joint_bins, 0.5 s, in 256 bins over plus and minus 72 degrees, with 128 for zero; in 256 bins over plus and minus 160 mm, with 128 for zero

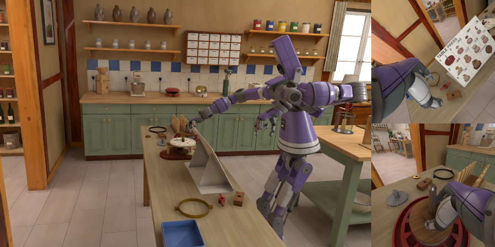R joints 74 62 -94 61 44 -22 107, 569 -515 96, 44 27 -86, 52 -85 -1, 27, tips 14 18 124, 15 75 125, 7 45 63, -10 43 56. L joints 38 114 -28 116 111 -46 -2, 369 402 372, 0 0 -100, -97 26 0, 34, tips 15 -13 124, 15 -80 125, 7 -44 74, -10 -40 66. Torso joints 527. Base. Camera 980 1631 779, -17 -95 -27, -99 17 5

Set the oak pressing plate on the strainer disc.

126 126 128 125 127 130 129 31 128 128 128 128 128 128 128 128 128 128 128 128 128 128 128 128 128 128 128 91 128 129 128 128 126 128 128 128 130 128 128 128 128 128 128 128
